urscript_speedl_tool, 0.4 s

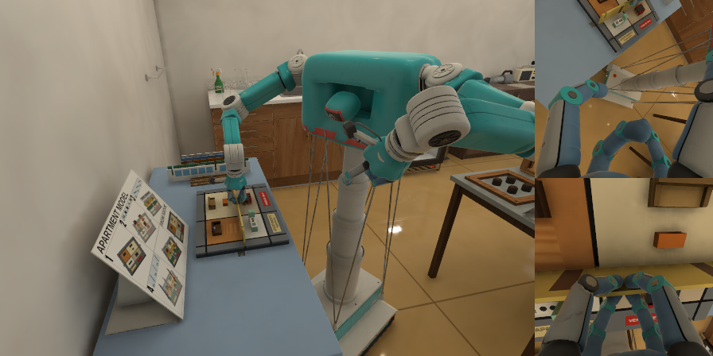R -136 607 994, -3 99 13, 54 -9 83, 9, tips 0 -11 122, 11 0 123, 0 11 122, -11 0 122. L 192 286 547, -23 76 61, -28 -65 71, 72, tips 0 102 102, 33 0 123, 0 17 79, -33 0 123. Base. Camera 681, -1 46 89, 100 2 0

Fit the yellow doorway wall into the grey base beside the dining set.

speedl(in_tool([0.000, 0.000, 0.001, 0.00, 0.00, 0.00]), a=5) # right
rq_move(208) # right
set_thumb([0.000, -0.021, 0.001]) # right
set_index([0.025, 0.000, -0.001]) # right
set_middle([0.000, 0.027, 0.001]) # right
set_ring([-0.024, 0.000, -0.001]) # right
speedl(in_tool([0.000, 0.000, 0.000, 0.00, 0.00, 0.00]), a=5) # left
rq_move(110) # left
set_thumb([0.000, 0.000, 0.000]) # left
set_index([0.000, 0.000, 0.000]) # left
set_middle([0.000, 0.000, 0.000]) # left
set_ring([0.000, 0.000, 0.000]) # left
set_base([0.000, 0.000, 0.000])
